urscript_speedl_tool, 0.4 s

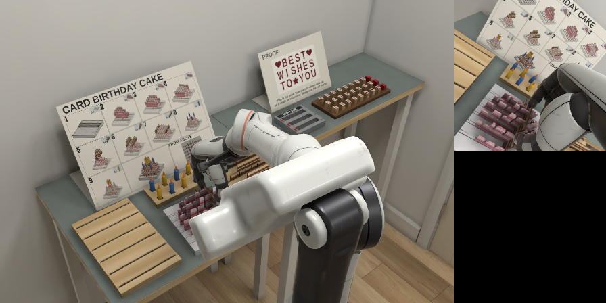R -42 862 924, -1 100 -1, -56 0 83, 33, tips 21 28 177, 21 104 178, 9 61 101, -14 59 86, -31 56 78. Base. Camera 973, 0 62 78, 100 0 0

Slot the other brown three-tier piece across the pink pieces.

speedl(in_tool([-0.026, 0.021, -0.077, -0.01, 0.01, 0.25]), a=5)
rq_move(185)
set_thumb([0.000, -0.009, 0.000])
set_index([0.000, 0.012, 0.000])
set_middle([-0.002, 0.000, 0.003])
set_ring([0.001, -0.007, 0.016])
set_little([-0.003, -0.001, 0.009])
set_base([0.000, 0.000, 0.000])
